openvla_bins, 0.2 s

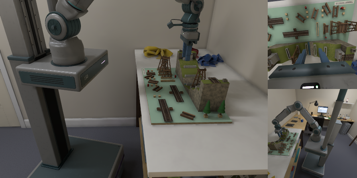R 248 -155 888, 1 88 47, -3 -47 88, 43. Base. Camera 440, 0 -88 -47

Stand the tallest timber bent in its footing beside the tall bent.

106 117 164 128 128 128 68 128 128 128
